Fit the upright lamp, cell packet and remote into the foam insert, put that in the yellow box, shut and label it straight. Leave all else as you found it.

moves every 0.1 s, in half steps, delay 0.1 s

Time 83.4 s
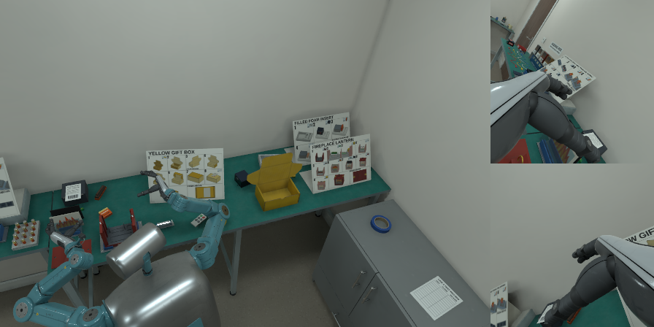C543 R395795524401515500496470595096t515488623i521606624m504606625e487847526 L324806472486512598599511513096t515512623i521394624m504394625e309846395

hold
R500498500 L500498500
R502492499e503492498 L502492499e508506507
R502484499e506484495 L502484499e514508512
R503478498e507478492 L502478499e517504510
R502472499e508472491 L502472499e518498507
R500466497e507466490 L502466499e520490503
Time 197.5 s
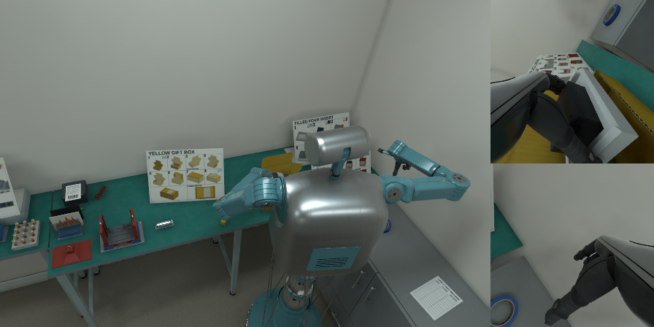C543 R718785557515598490583494556070t515489623i515604624m506544574e728735485 L565834572509592539408523468096t515523617i522388619m505390623e497789490

Li499511504
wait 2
L498514506
L497528514
L500532513501500498500
L504532508
L504540501
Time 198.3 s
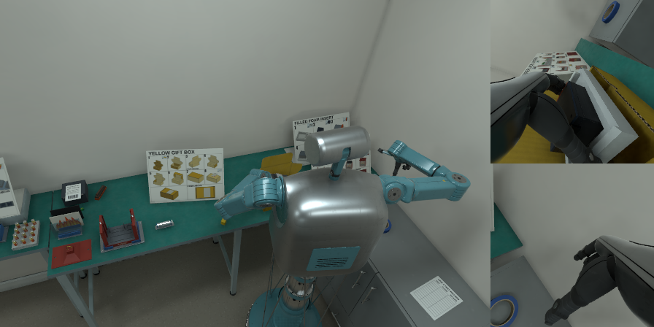C543 R718785557515598490583494556070t515489623i515604624m506544574e728735485 L564838575510592539408523468096t515523617i522388619m505390623e499790491

L502548501t498488504
L499554502i498512504
L499556502
L500552500t499487504
L498544499
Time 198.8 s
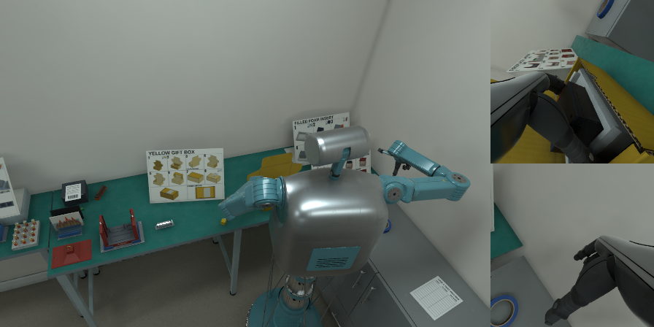C543 R718785557515598490583493556070t515489623i515604624m506544574e728735485 L565851575510592539408524468096t515524617i521388619m505390624e504792492

L498530499
L498522499
hold
hold
L500500500t498487504
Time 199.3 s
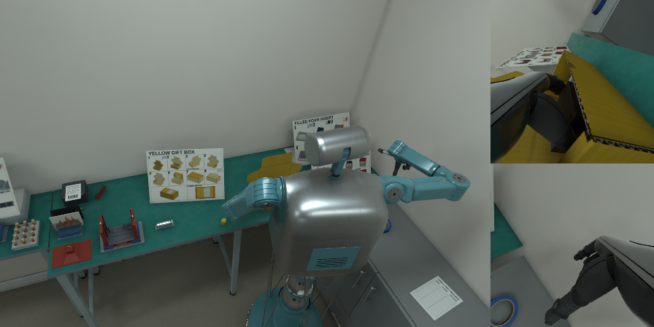C543 R718785557515598490583494556070t515489623i515604624m506544574e728735485 L565859575510591539408524468096t516524617i521388619m505390624e507794492

hold
Li500511503m500512501
Lt498494503i500505502m500505501
L504500501t500501500i500499500m500499500
Lt500501499i500499499m500499499
L502498501t500501499i500498499m500498499
L500486500t503502498i500498498m500498498
L500470500t501503498i500497498m500497498
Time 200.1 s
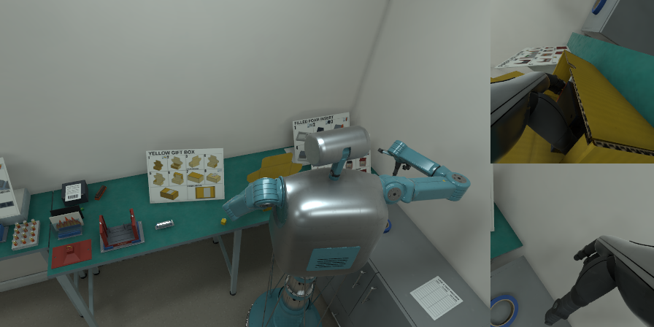C543 R718785557515598490583494556070t515489623i515604624m506544574e728735485 L565859575510591539408524467096t516526616i521386618m504388623e508794492

L500452500t499502498i500498499
L500436500t498499500i500498500m500493496
L499426502m500494496
L500426500i500499500
L500440500t500499500
